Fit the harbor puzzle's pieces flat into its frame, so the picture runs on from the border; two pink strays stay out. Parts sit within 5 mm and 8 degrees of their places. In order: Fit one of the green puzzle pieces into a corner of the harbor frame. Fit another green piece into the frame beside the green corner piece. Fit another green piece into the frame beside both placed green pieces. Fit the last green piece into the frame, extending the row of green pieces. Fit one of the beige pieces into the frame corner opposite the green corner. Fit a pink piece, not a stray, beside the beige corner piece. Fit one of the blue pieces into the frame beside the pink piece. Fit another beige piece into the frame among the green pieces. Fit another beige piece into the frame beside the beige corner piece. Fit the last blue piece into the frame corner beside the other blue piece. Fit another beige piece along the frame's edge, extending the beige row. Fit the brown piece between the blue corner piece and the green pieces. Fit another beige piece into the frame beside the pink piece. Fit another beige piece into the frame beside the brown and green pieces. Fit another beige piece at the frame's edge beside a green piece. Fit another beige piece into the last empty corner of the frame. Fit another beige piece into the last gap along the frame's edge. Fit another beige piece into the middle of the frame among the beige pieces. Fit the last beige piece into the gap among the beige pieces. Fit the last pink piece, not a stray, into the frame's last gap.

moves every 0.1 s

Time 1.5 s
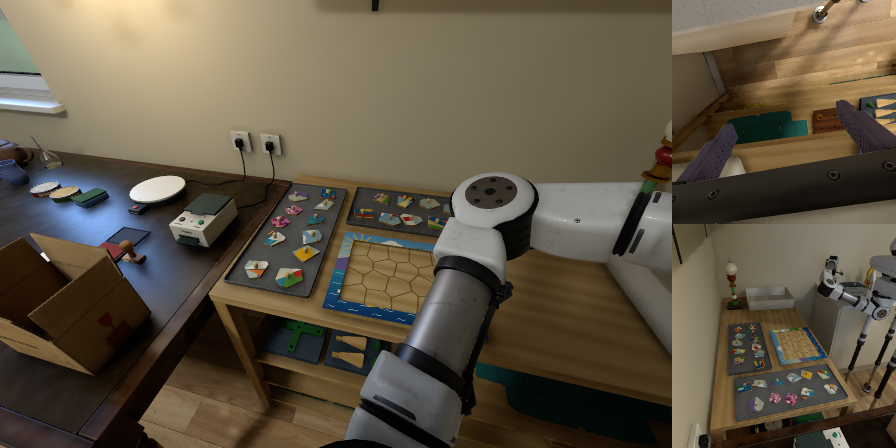C539 R615587255500600500402500518110e551550316

hold
B504502500
B514507501
B528514502
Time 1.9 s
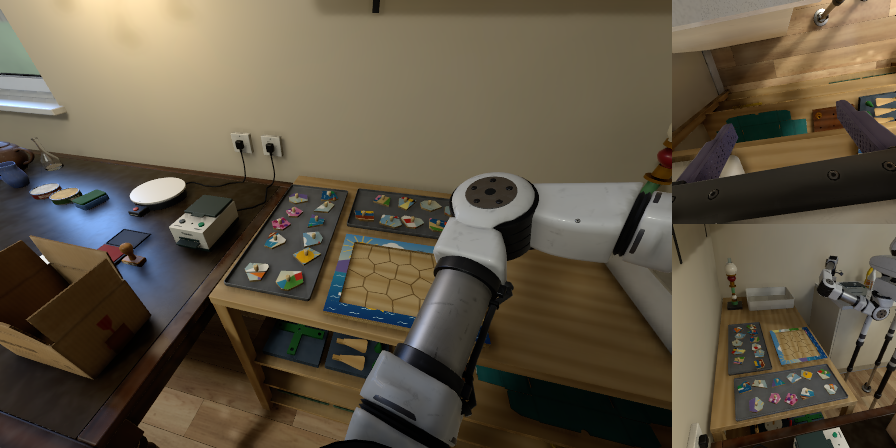C539 R615587256500600500402500518110e552550315

B542520504
B552525504
B556527505
B556527504
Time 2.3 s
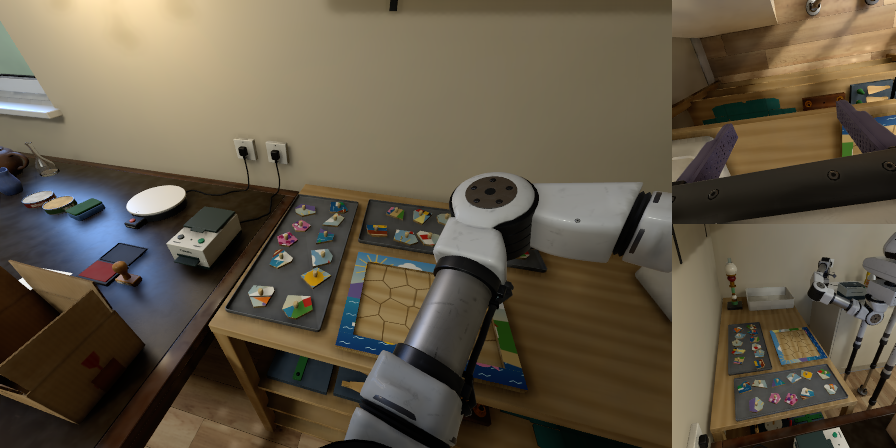C539 R615587255500600500402500518110e552550313

B551525504
B543520503
B530514503
B515507501
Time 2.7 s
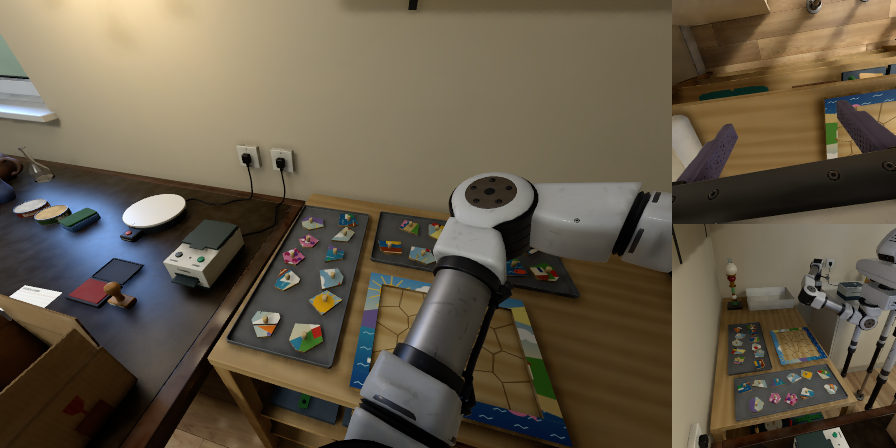C539 R615587255500600499402500518110e552550315

hold
hold
hold
hold
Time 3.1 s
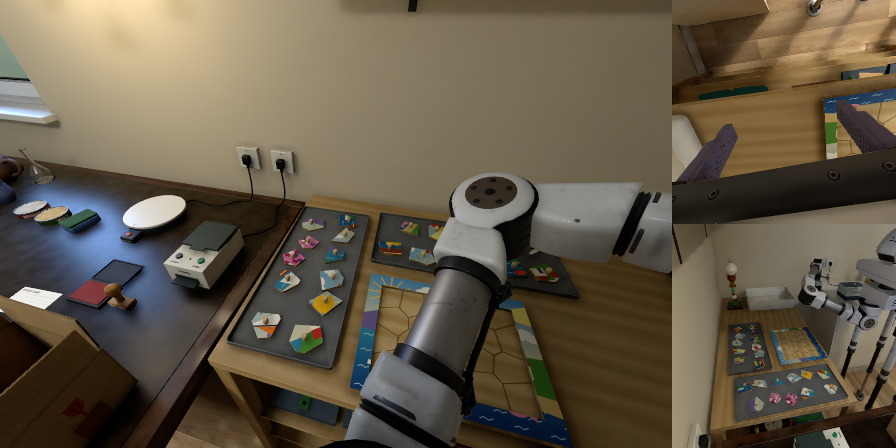C539 R615587255500600500402500518110e551550316

hold
hold
R497502509500500500460
R493505521500500500460
R488508537501499500460
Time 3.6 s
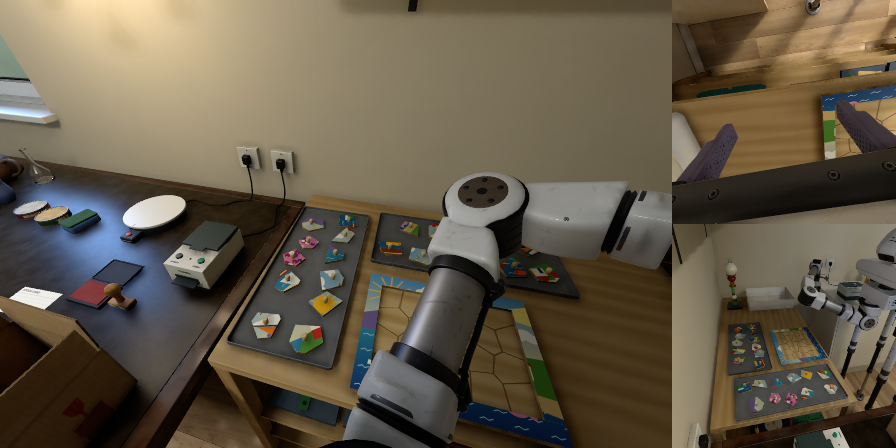C539 R613588259500600500402500518110e548551318

R485510548
R482512558502499500500e452499521
R480514564502498500460e447498519
R478514566502498500460
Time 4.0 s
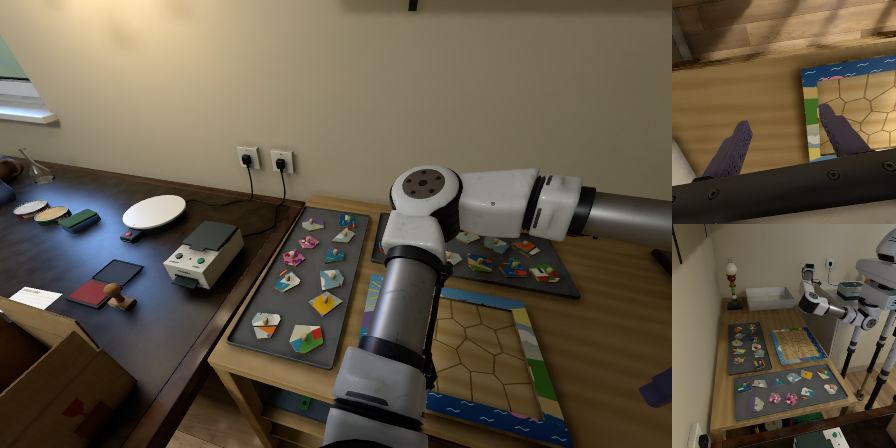C539 R607592281500600502401500516068e531552326

R478515566502499500460
R479515566502499500500e453502509
R479514566502498500500e454497505
R479513566502498500500e459502504
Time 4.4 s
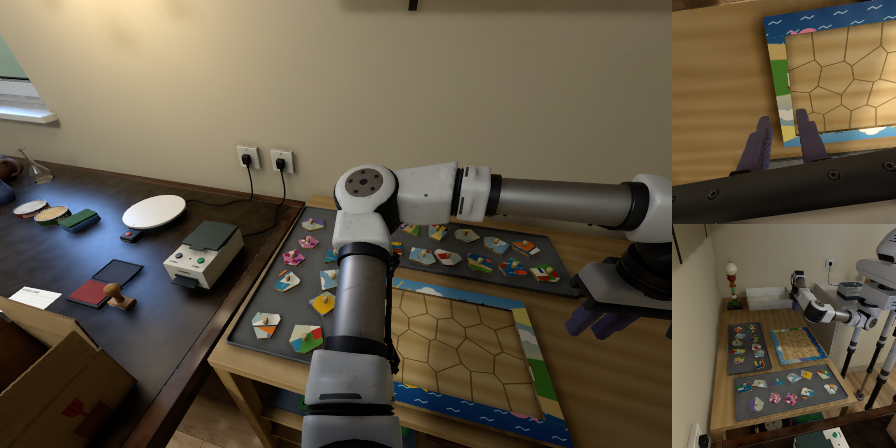C539 R598598308500600504401500514028e512554331

R479514566502499500500
R479515567502499500500
R479515566502499499500
R479515566502498499500
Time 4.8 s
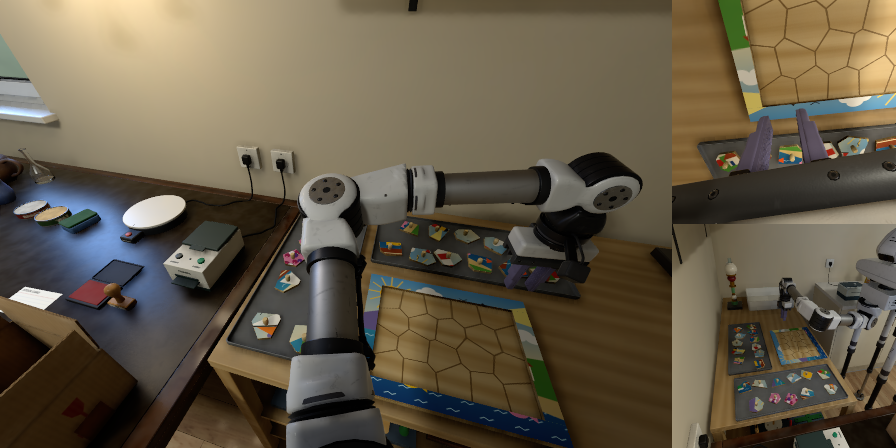C539 R589604334501600506401500513028e499559332

R479515566503498500500
R479515566
R479515566502499500500
R479515566502498499500
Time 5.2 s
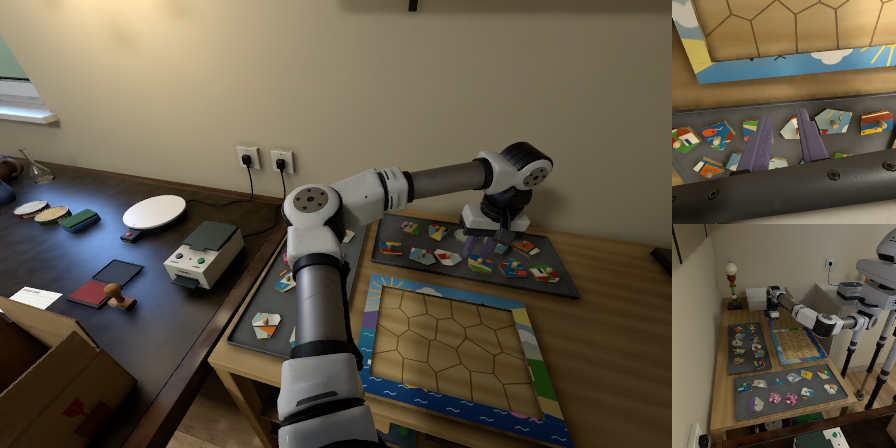C539 R580611361501600508401500511028e493564333

R479515566503498499500
R480515566
R481514566502499500500
R480513566503499500500
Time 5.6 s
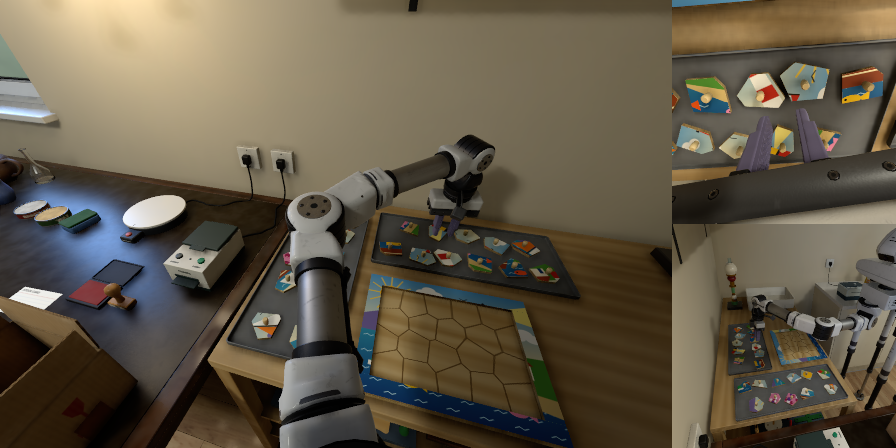C539 R572617388501599510400500509028e495568333

R480513565503498500500
R483511558
R487508548502499500500
R492504534
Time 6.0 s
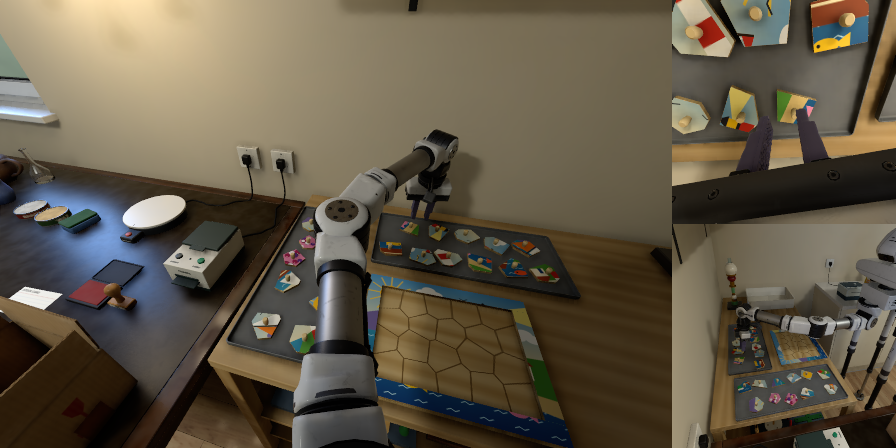C539 R564621411501599512400500507028e506570334

R495502521
R499501510
hold
hold
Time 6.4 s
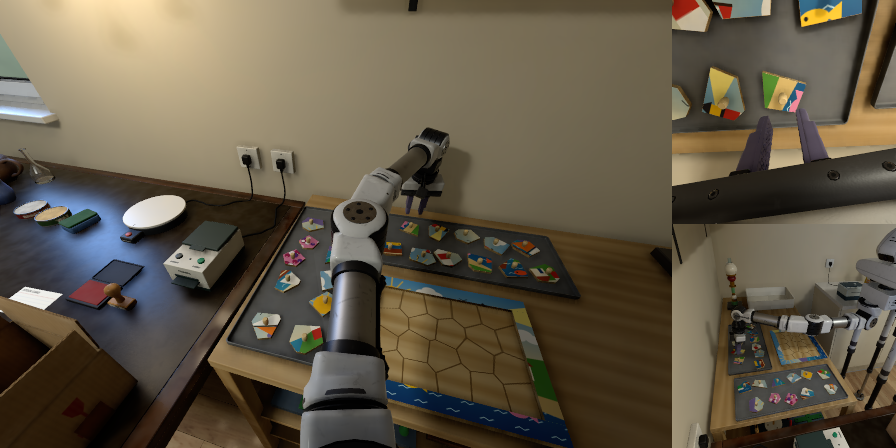C539 R562622417501599513400500507028e511571334

hold
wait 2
R501500500
hold
hold
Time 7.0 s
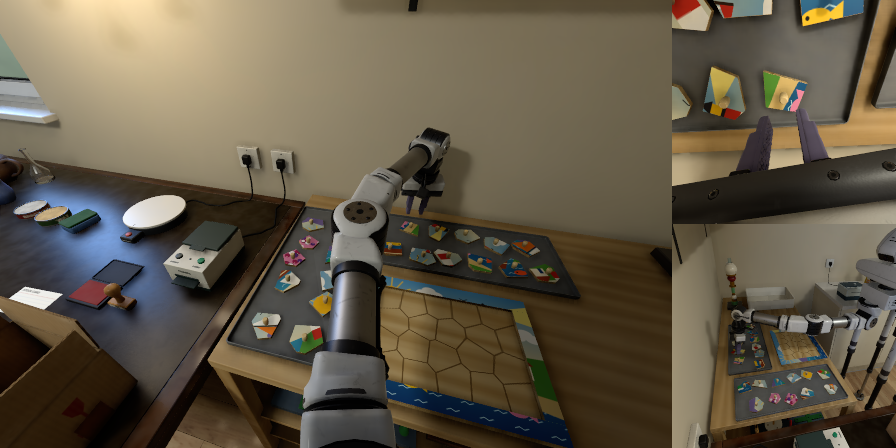C539 R562622417501599514400500507028e512571334

hold
R500508498
R499516498
R499523499
R499524501
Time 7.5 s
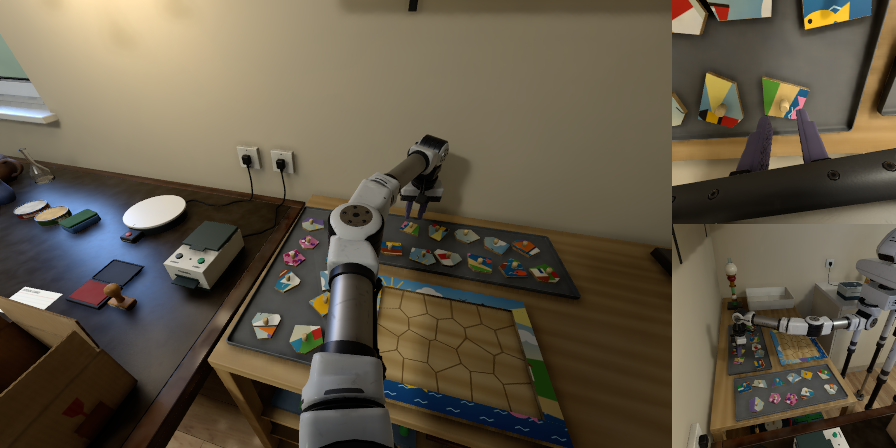C539 R562627416500599514400500507028e510574334

R500525501
R500522502500500500472
R500513502
R501505501
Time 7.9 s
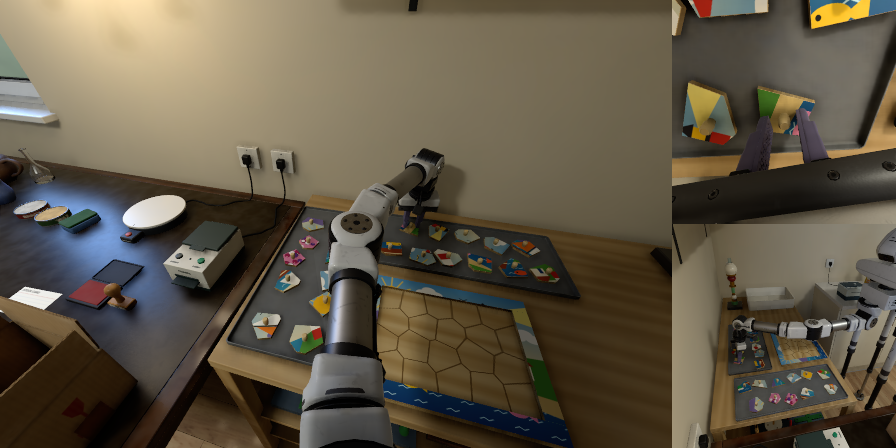C539 R562636417501599514400500507028e510578334

hold
R500500500
hold
R499498500
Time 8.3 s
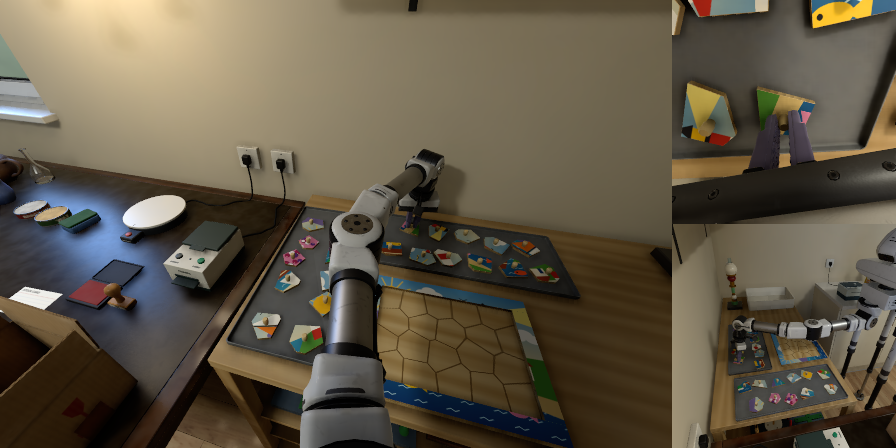C539 R562636417501599514400500507011e510578335

R499490500
R500480498500499500500
R502473490500496500500
R504472480500491500500
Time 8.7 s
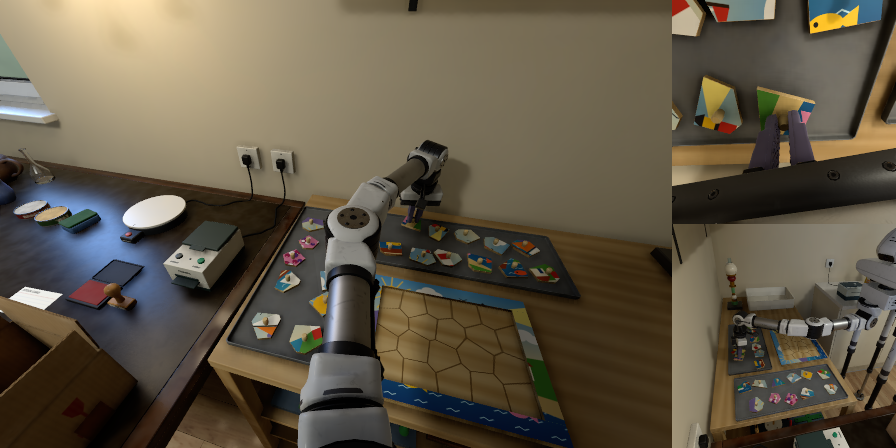C539 R563628415500599514400499503011e509574334

R507480465500484500500
R509489452500478500500
R510496441499474500500e468496497
R511497436499472499500e473498497
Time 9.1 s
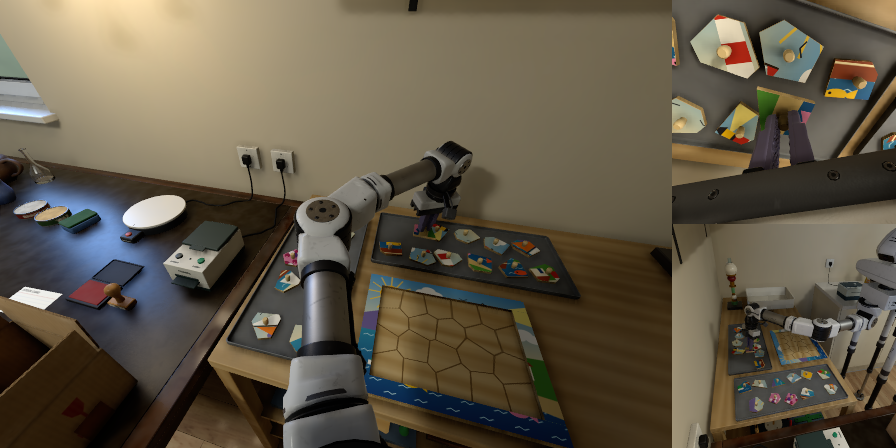C539 R566623395496599514404500473011e497570334

R512497433499470499500
R513497432499470500500
R513498432499470500500
R513499432499470500500
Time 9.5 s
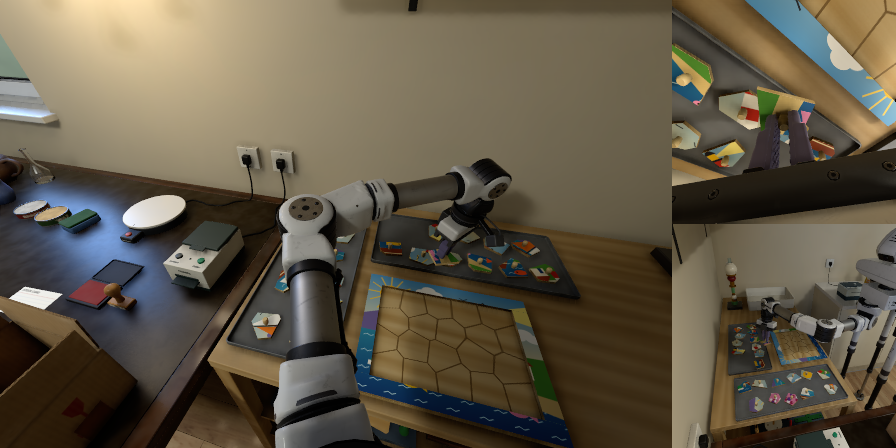C539 R571622368491599512423501436011e491568333

R513499432499469500500
R513500432499469500500
R513501432499470500500
R513502432499470500500e513501502
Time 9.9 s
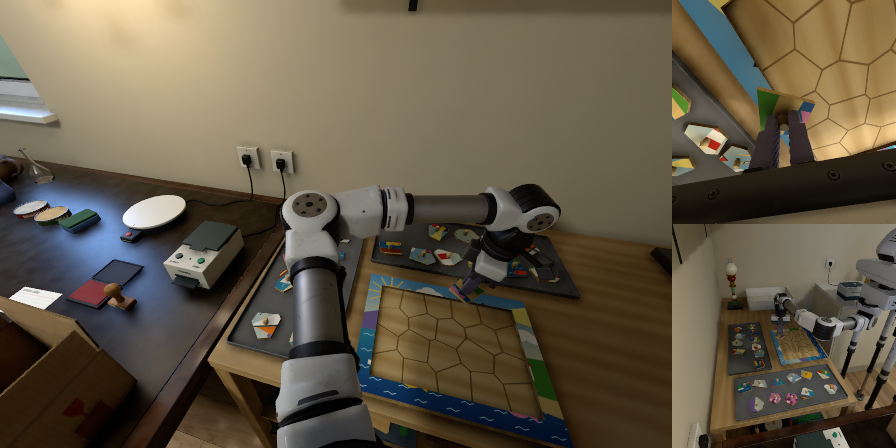C539 R576622341487599507456501410011e492566333

R514503431499470500500
R514504431499469500500
R515504432499470499500
R514504433499470499500
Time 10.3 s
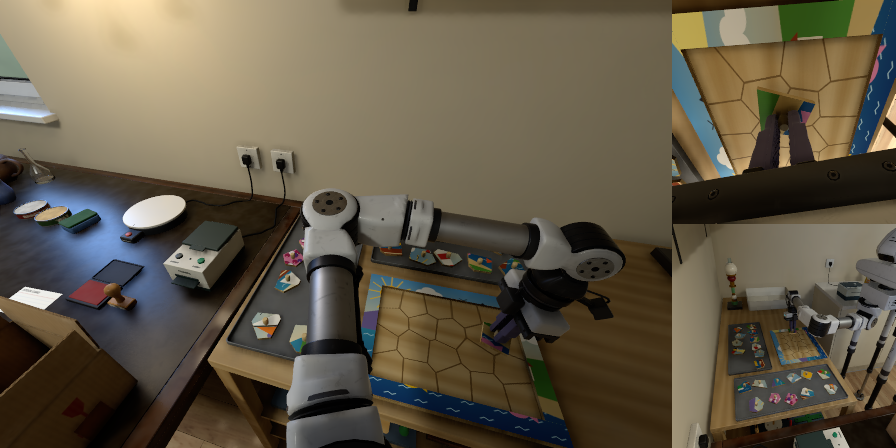C539 R581624314486599501496500400011e500566333

R512504440499474500500
R510505450499478500500
R508513465499484500500
R505519478500489500500
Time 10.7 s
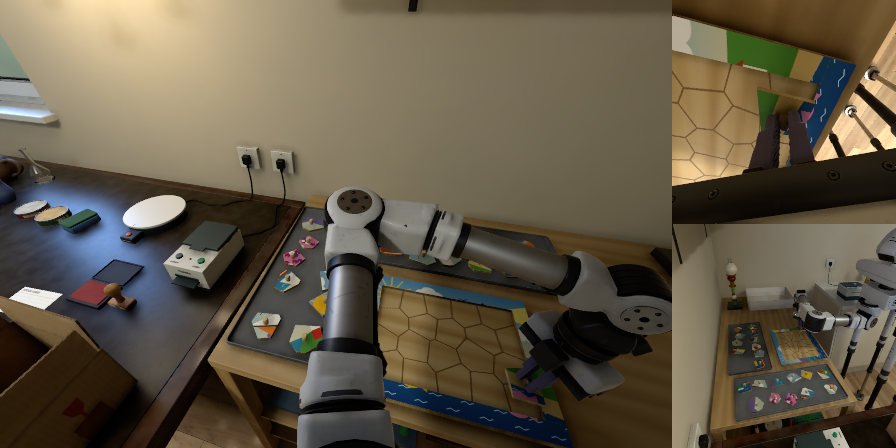C539 R585627296486599497524500403011e509565333

R503516489
hold
hold
hold
hold
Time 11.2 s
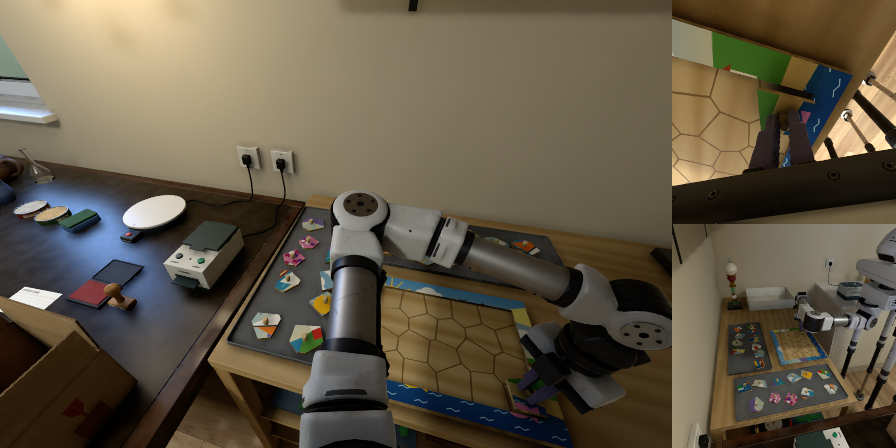C539 R585630294486599496526500404011e511567334

R501504501499500500500
R502508501
R501510501
R501508500
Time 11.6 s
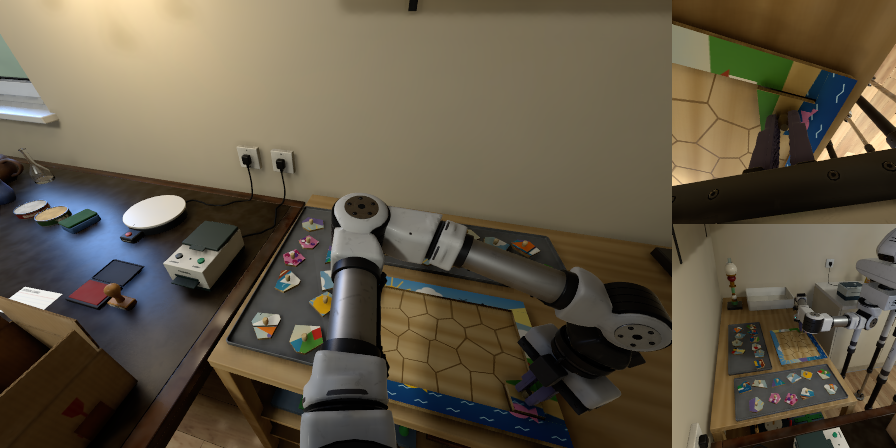C539 R586633294486599496526499404011e511568334

R500506499e500507501
R501505498
hold
hold
R501501500500500499516
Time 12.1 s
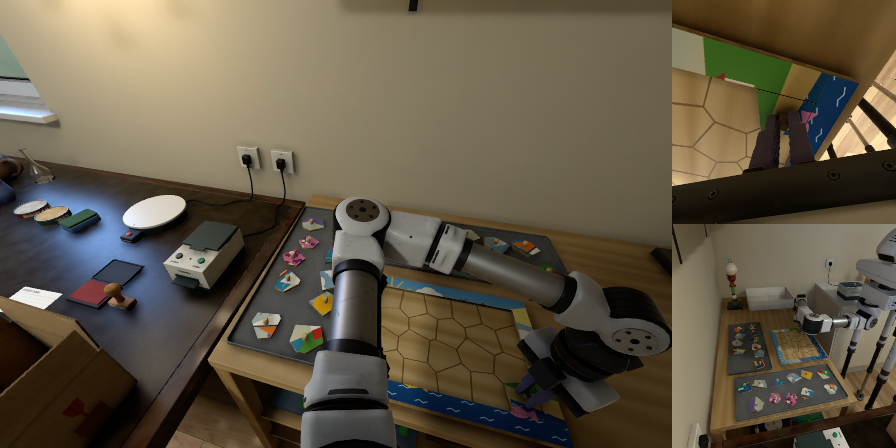C539 R586634294486599496526499404011e512570334

hold
hold
hold
hold
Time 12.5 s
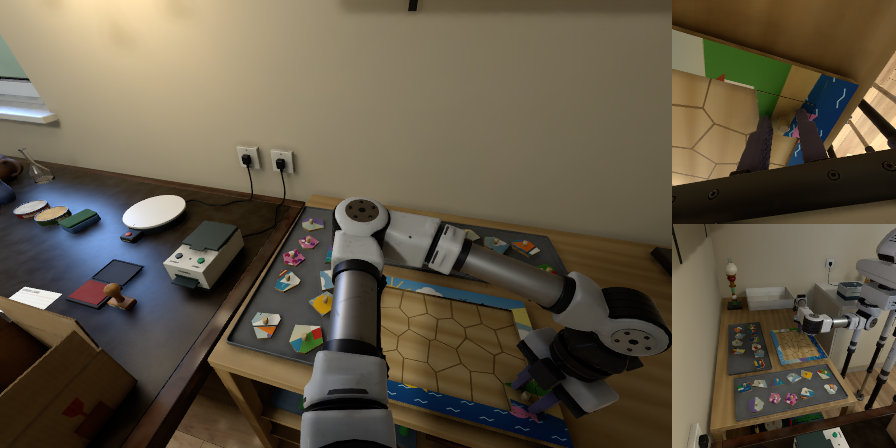C539 R586634294487599496526499404027e512570334

hold
R500498500
R500489500
R500479501
R505477507500498500500
